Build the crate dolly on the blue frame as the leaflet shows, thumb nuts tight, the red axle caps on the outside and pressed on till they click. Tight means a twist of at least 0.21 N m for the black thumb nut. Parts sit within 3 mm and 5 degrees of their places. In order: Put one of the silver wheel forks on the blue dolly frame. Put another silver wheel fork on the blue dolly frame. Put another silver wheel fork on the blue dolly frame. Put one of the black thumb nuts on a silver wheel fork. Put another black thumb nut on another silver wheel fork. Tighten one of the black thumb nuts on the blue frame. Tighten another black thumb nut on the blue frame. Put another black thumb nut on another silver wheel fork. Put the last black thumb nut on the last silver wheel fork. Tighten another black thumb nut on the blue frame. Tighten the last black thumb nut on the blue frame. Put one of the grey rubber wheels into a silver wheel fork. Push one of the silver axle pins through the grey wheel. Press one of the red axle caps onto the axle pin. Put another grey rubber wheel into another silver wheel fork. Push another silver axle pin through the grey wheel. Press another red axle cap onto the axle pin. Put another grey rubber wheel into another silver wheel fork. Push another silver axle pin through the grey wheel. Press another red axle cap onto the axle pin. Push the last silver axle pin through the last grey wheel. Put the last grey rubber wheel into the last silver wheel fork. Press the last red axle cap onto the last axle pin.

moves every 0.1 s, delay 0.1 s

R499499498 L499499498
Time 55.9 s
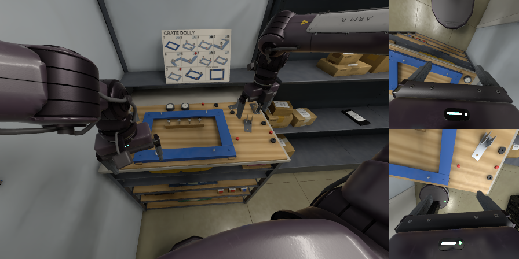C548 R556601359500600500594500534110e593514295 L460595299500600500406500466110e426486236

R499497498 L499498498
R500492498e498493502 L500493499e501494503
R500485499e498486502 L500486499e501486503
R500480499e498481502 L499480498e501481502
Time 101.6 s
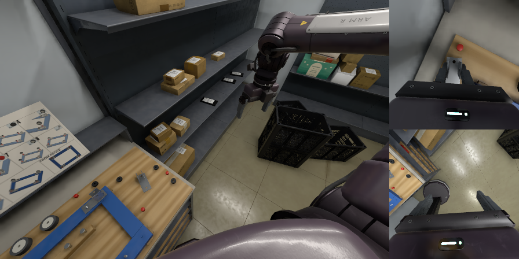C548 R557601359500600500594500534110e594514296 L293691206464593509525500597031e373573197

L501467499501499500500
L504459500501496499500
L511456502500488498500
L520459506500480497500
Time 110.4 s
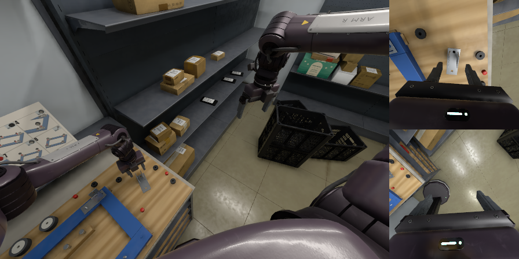C548 R556601358500600500594500534110e594514294 L425679333500600500582500557056e401577270

hold
hold
hold
hold
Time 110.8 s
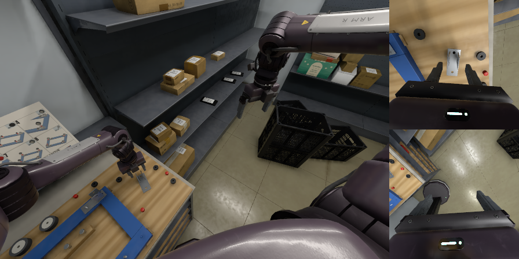C548 R556601359500600500594500534110e594514295 L425680333500600500582500557056e402577271

hold
L498500498
hold
hold
L499499498
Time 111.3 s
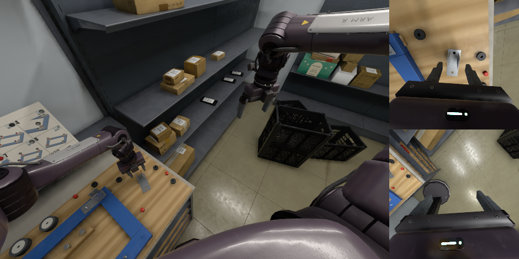C548 R556601358500600500594500534110e594514295 L425680333500600500582500557056e402578270

hold
L500500498
L500506498
L499512498
L499514498
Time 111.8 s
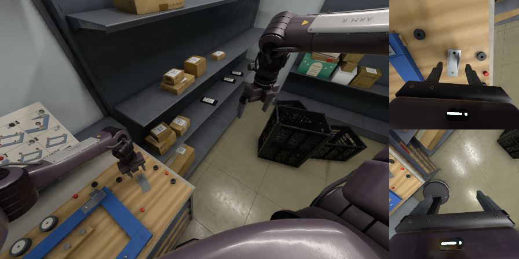C548 R556601359500600500594500534110e594514295 L425681333500600500582500557056e402578271

L500514498
L500513498
L499511498
L499510498
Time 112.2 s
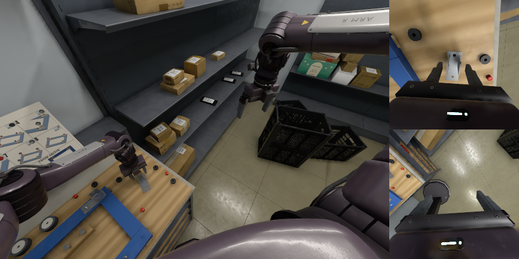C548 R556601359500600500594500534110e594514295 L425688333500600500582500557056e405581271

L500509498
L500505498
hold
hold
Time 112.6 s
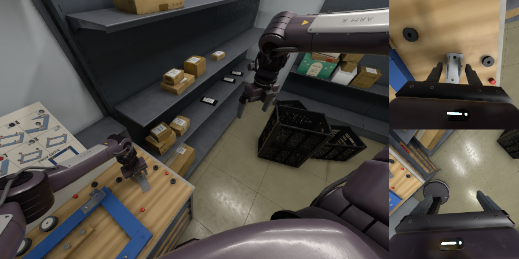C548 R556601358500600500594500534110e594514295 L425692333500600500582500557056e407584271

hold
L499499498500500500460
L499499498500500500460
L500499498500501500460
hold
L500499498500500500460
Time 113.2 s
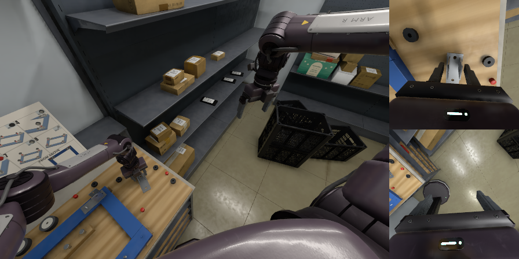C548 R556601359500600500594500534110e594514295 L425692333500600500582500557042e407584271

L499499498500500500465
hold
hold
L500495498
L500487498
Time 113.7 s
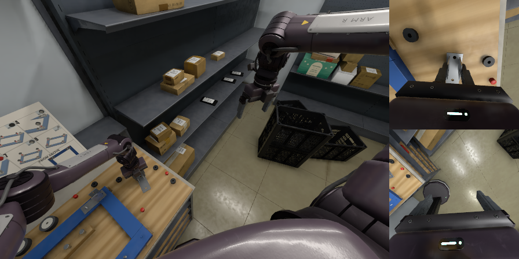C548 R556601358500600500594500534110e594514295 L425692333500600500582500557031e407584271

L499476499
L499466498500501500500
L502461493500505500500
L504461485500510500500
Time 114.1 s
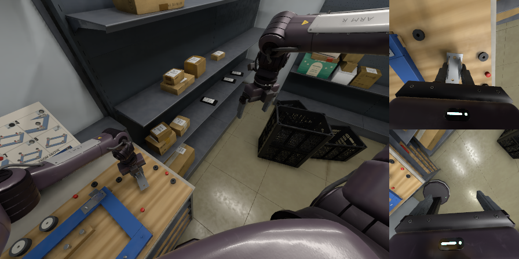C548 R556601358500600500594500534110e594514294 L425680332500600500583500555031e402579270

L507467475500514499500
L509477466500517499500
L511488458499518500500
L513495454499519500500
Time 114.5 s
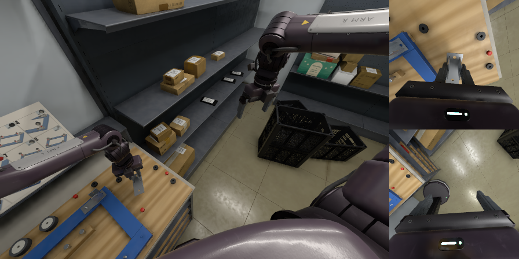C548 R556601358500600500594500534110e594514294 L428668321500600501594500535031e392571264

L514498452500520500500
L514499451500520500500
L514500450499520500500
L514499450499520499500e491497487
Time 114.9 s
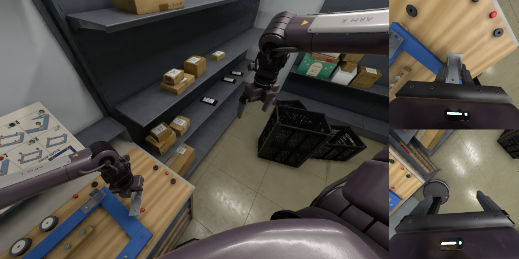C548 R556601359500600500594500534110e594514295 L435668300499600501600501505031e384570256

L514499451499520499500
L514499452500519500500
L514500451500520500500
L513501451500521500500
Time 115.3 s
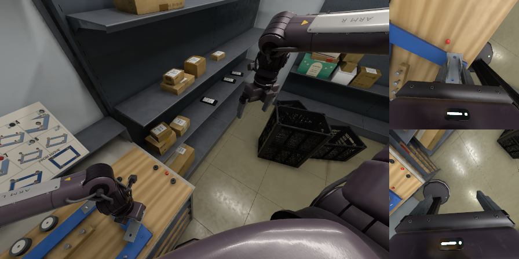C548 R556601359500600500594500534110e594514295 L441668279500600501597500475031e380570249

L512504455499521500500
L511508460499520500500
L508512471499516500500
L504515485500509500500
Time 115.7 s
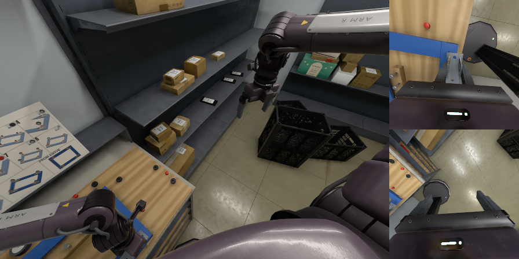C548 R556601359500600500594500534110e594514295 L446671261500600500584500446031e379573246

L501513495500504500500
hold
hold
hold
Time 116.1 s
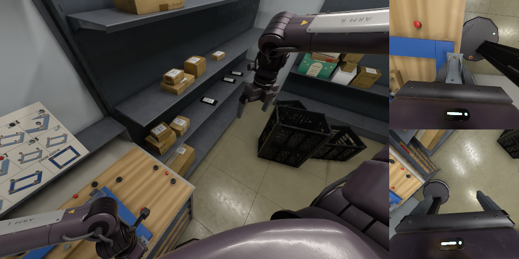C548 R556601359500600500594500534110e594514295 L447675259500600500581500441031e380576245

hold
L495501503
L489503507
L488504509e496493497
L489504508
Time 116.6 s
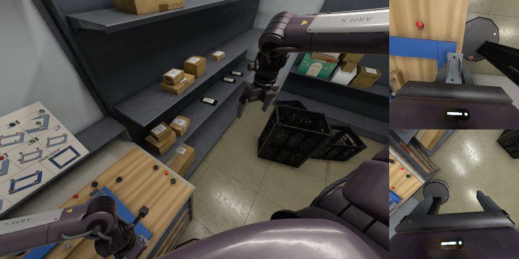C548 R556601359500600500594500534110e594514295 L445676261500600500581500441031e378576244

L491503506
L494502503
L497502502
L498503501
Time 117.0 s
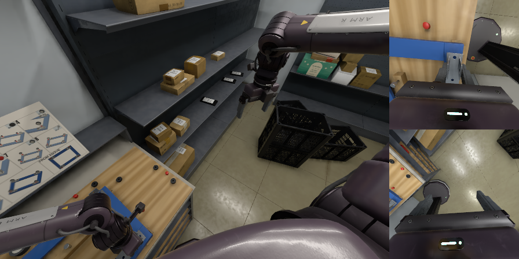C548 R556601359500600500594500534110e594514295 L441678264500600500581500441031e378574243

L499502499
L499502499
L499503499
L500505498
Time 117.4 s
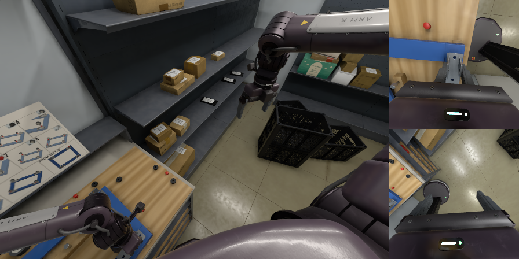C548 R556601359500600500594500534110e594514295 L440679264500600500581500441031e378574243

L500504498
L500502499
hold
hold
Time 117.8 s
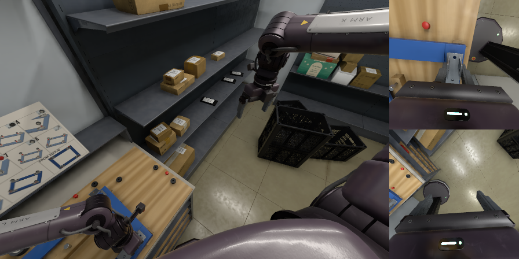C548 R556601359500600500594500534110e594514295 L440681264500600500581500441031e378575243

hold
L500503499
L500506499
L500507498
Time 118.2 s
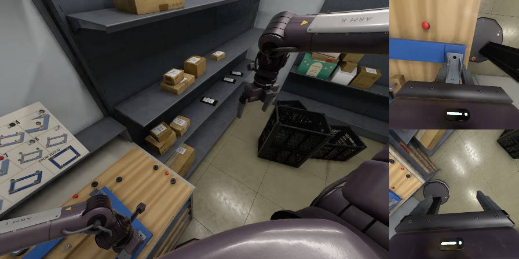C548 R556601359500600500594500534110e594514295 L440682264500600500581500441031e378576243

L500506498
L499505499
L499503499
L500501499
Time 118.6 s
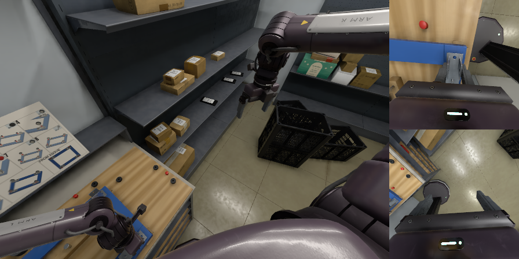C548 R556601359500600500594500534110e594514295 L440685264500600500581500441031e379577243

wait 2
L500500499500501500525
hold
L500500499500500500500
hold
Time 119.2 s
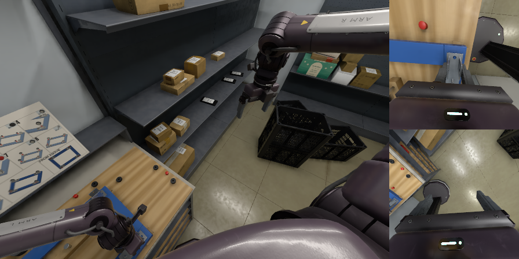C548 R556601359500600500594500534110e594514295 L440685264500600500581500441031e379578243

hold
hold
L499495499
L499487499
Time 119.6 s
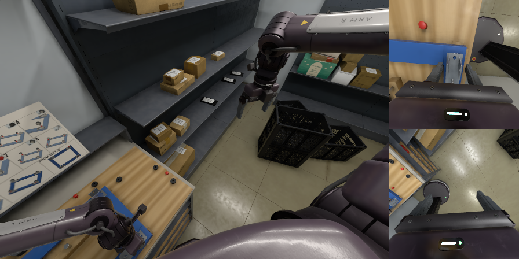C548 R556601359500600500594500534110e594514295 L440685264500600500581500441056e379578243

L499478500
L497470502
L491472512
L480483527
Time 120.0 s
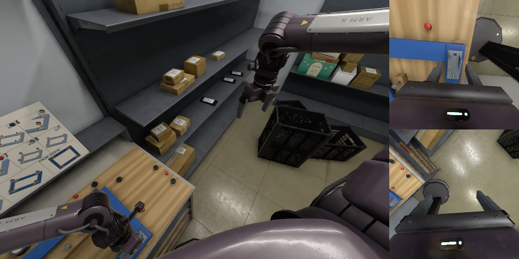C548 R556601359500600500594500534110e594514295 L440676265500600500581500441056e377573242

L473492538
L471497541e500490505
L472499541e502491509
L472499540e504494511
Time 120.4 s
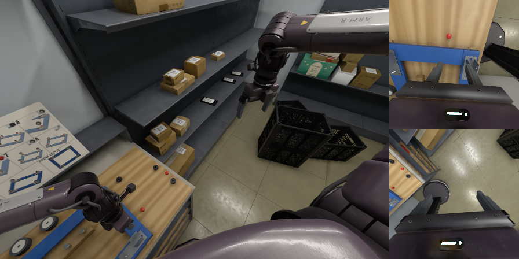C548 R556601359500600500594500534110e594514295 L430672280500600500581500441056e376568242

L472499540e505496512
L472499540e507497515
L472499540
L471499540
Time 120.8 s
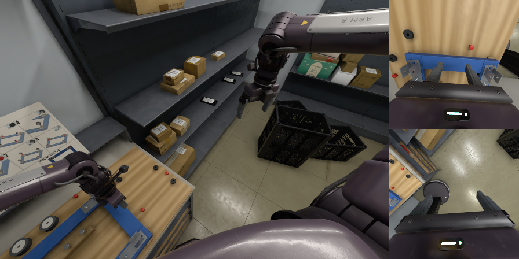C548 R556601359500600500594500534110e594514295 L417671299500600500581500441056e378566247

L471499541
L472501540
L473504539
L473510538
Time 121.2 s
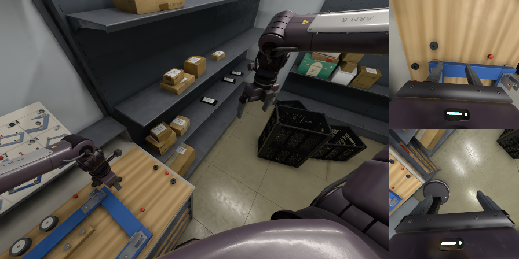C548 R556600359500600500594500534110e594514295 L405672317500600500581500441056e384566256

L478519531
L486529518
L494530507
L498525501
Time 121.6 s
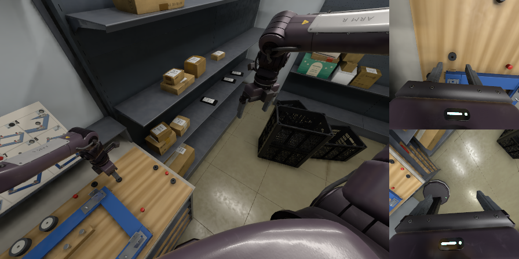C548 R557600359500600500594500534110e594514294 L395680330500600499581499441056e394572266

L499515498
L500506497
hold
hold
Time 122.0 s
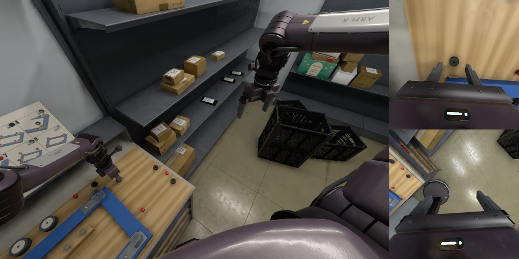C548 R557600358500600500594500534110e594514294 L395687331500600500581500441056e398577268

hold
L500507498500493500492
L499515497500486500500
L500517497501487500500
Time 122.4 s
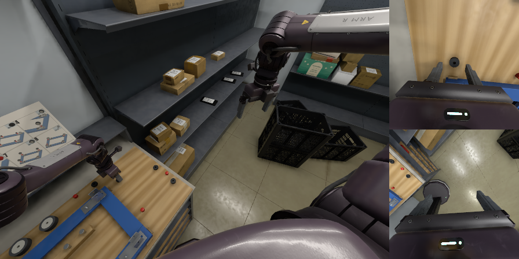C548 R557600359500600500594500534110e594514295 L395690331500600500585500447056e399578268

L500514498501491500500
L500513498500495500500
L500511498
L500505498
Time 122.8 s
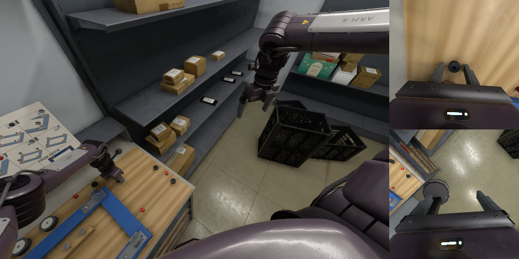C548 R557600359500600500594500534110e594514295 L395697331500600500591500458048e404584269

hold
hold
hold
hold
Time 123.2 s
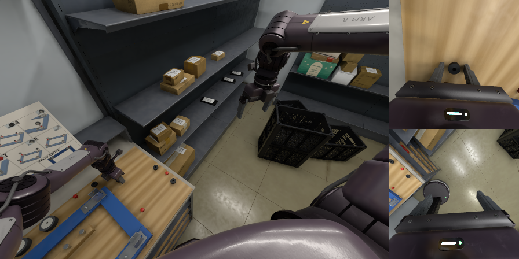C548 R557600358500600500594500534110e594514294 L395698331500600500591500457048e406585270

hold
L501499497
L501499496
hold
hold
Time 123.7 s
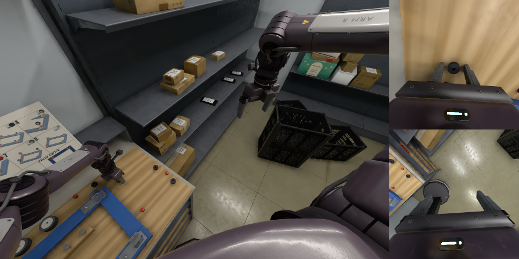C548 R556600359500600500594500534110e594514294 L395698331500600500591500457048e405585270

hold
L500499498500500500460
L500499498500500500460
L500499497500500500460
hold
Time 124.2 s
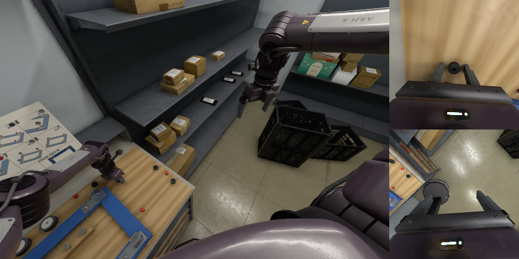C548 R557600359500600500594500534110e594514295 L395698331500600500591500457048e406585270

hold
L500498497501500500460
hold
L500499498
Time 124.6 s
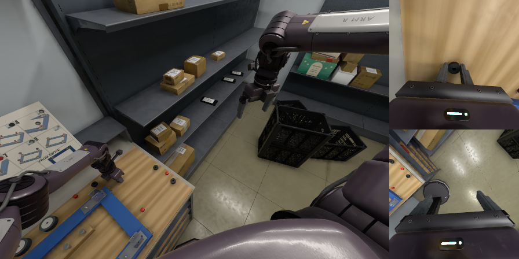C548 R557600358500600500594500534110e594514294 L395698331500600500591500457028e405585269

L500495498
L500486497
L499476497500501500500
L500467497500502499500
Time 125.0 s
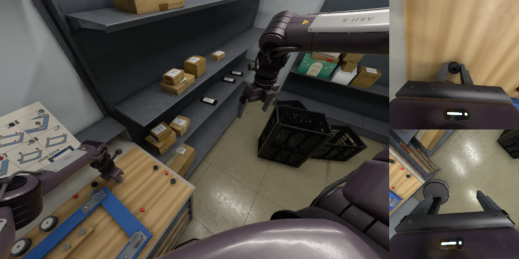C548 R556601358500600500594500534110e594514294 L395695331499600501590501457028e402583268

L500459497499504499500
L500453498499507500500
L500452498500508500500
L500456498500508500500
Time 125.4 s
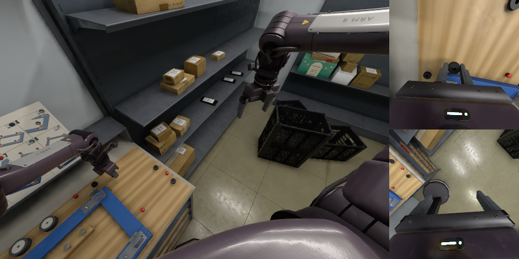C548 R557600359500600500594500534110e594514295 L395678331500600501587500451028e393572265

L500465498499507500500
L500474498499505499500
L500484498500503499500
L500493498500502500500
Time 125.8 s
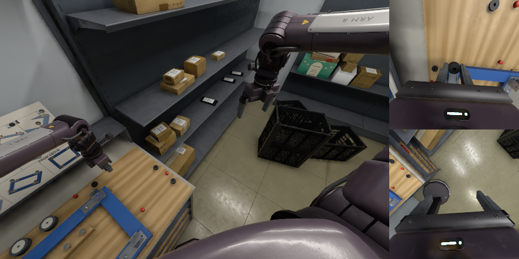C548 R557600359500600500594500534110e594514295 L395662331500600500582500443028e388563262

hold
hold
hold
hold
hold
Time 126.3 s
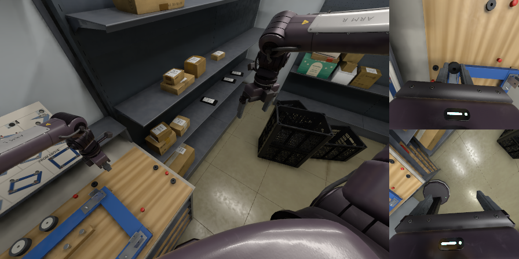C548 R557600359500600500594500534110e594514295 L395661330500600500581500441028e388562262

L500500499
hold
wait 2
B499503505
B495509518
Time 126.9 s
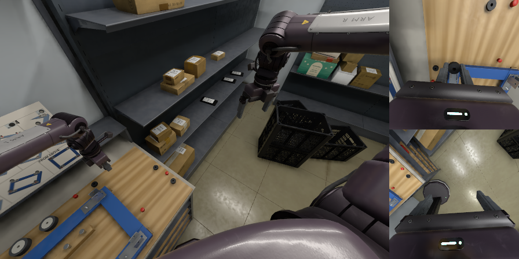C548 R557600359500600500594500534110e594514294 L395661331500600500581500441028e388562262

B490517535
B486524550
B483530559
B482531562
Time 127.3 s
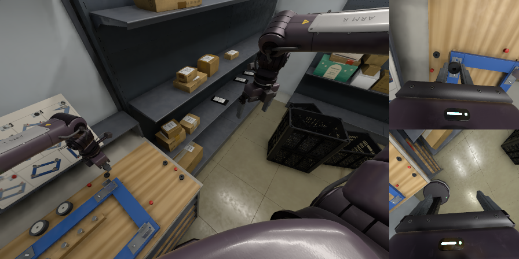C548 R555601358500600499594501534110e592514293 L393661329500600500581500441028e386562260

B483529558
B486523548
B491515533
B496506514
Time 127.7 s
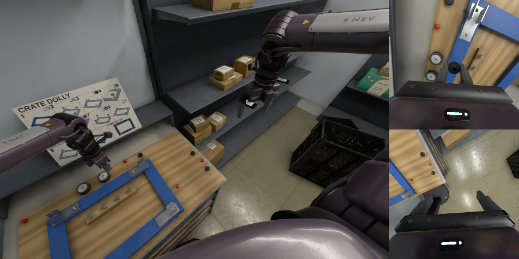C548 R557600359501600500594499534110e597514296 L396661331501600501581500441028e391562263

hold
hold
hold
hold
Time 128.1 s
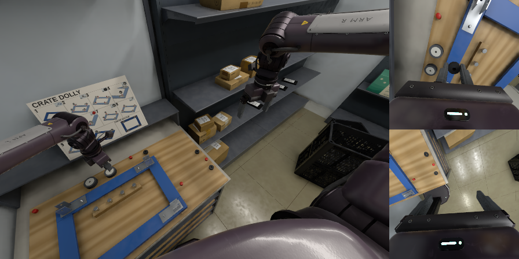C548 R557601359500600499594500534110e593514295 L395661331500600500581500441028e388562263

hold
hold
L500499499
hold
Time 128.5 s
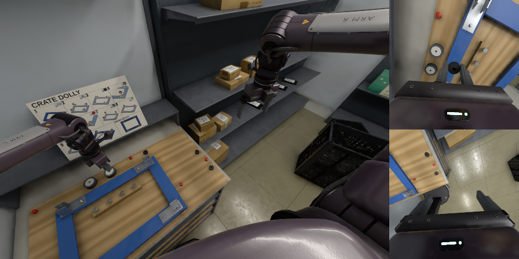C548 R557600358500600500594500534110e595514295 L395661331500600500581500441028e389562262

hold
hold
R501499498
R503498498
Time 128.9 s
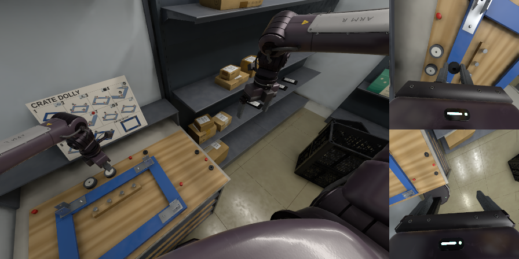C548 R556601359500600500594500534110e594514294 L395661331500600500581500441028e388562262

R508499498501500501500
R514500499502500501500
R520501500502499501500
R525502501502499501500e508502493
